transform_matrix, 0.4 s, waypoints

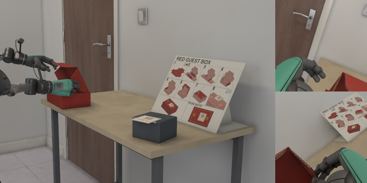R 508 -114 855, 75 59 -31, 65 -74 19, 1, tips 23 44 123, 25 61 127, 7 59 128, -10 42 56, -22 42 51. L 486 145 919, 58 -63 -51, -79 -59 -17, 45, tips 15 -17 124, 24 -77 125, 6 -77 125, -10 -40 66, -22 -39 60. Base. Camera -123 -1704 1146, 52 84 -18, 85 -52 1
right matrix: 0.117 0.651 0.750 0.508 0.339 -0.736 0.586 -0.114 0.933 0.185 -0.307 0.855; gripper: 0.001; thumb: 0.023 0.044 0.123; index: 0.025 0.061 0.127; middle: 0.007 0.059 0.128; ring: -0.010 0.042 0.056; little: -0.022 0.042 0.051
left matrix: 0.198 -0.787 0.584 0.486 -0.504 -0.593 -0.629 0.145 0.841 -0.170 -0.514 0.919; gripper: 0.045; thumb: 0.015 -0.017 0.124; index: 0.024 -0.077 0.125; middle: 0.006 -0.077 0.125; ring: -0.010 -0.040 0.066; little: -0.022 -0.039 0.060
base: 0.000 0.000 0.000

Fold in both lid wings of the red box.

right matrix: 0.137 0.664 0.735 0.506 0.345 -0.728 0.593 -0.112 0.929 0.172 -0.328 0.844; gripper: 0.000; thumb: 0.017 0.056 0.118; index: 0.022 0.047 0.122; middle: 0.006 0.044 0.121; little: -0.021 0.041 0.051
left matrix: 0.239 -0.930 0.279 0.476 -0.778 -0.356 -0.518 0.152 0.581 -0.093 -0.808 0.977; middle: 0.006 -0.077 0.126; little: -0.021 -0.039 0.059
